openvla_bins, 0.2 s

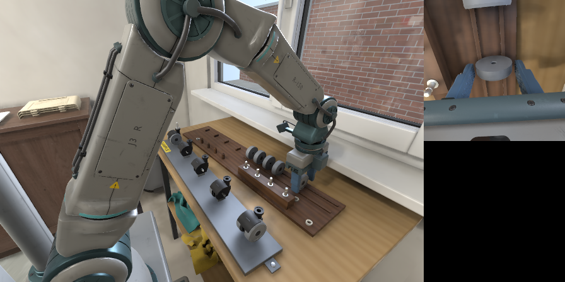R 260 117 551, 14 84 53, 82 -40 42, 59. Camera 407, -3 -88 -47

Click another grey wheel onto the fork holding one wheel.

128 128 128 128 128 128 83
